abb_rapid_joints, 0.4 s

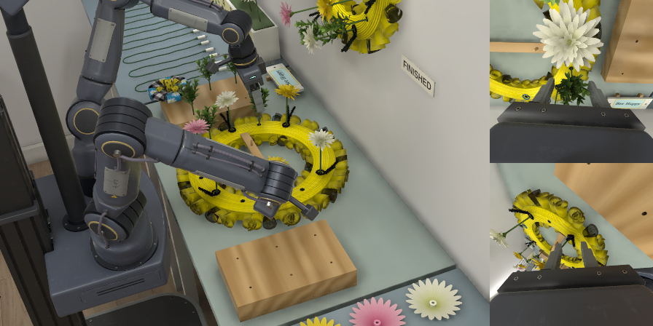R joints 40 11 15 106 23 64 -165, 409 -269 104, 19 64 -74, -73 -41 -54, 37. L joints -7 28 20 91 -34 67 35, 493 102 124, 14 -1 -99, 6 100 0, 66. Torso joints 454. Base. Camera 59 -1425 1136, 19 77 -61, 94 -31 -10
T_ROB_R: MoveAbsJ [40.3,11.3,15.2,106.1,22.9,63.5,-165.3], vmax, fine, tool0;
T_ROB_R: g_MoveTo 36.5;
T_ROB_L: MoveAbsJ [-7.1,28.4,20.5,90.7,-33.7,67.4,35.3], vmax, fine, tool0;
T_ROB_L: g_MoveTo 65.5;
Set_torso [454.3];
Set_base [0.0,0.0,0.0];

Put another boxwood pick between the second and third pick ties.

T_ROB_L: MoveAbsJ [-8.7,24.8,21.2,86.0,-31.2,75.3,34.4], vmax, fine, tool0;
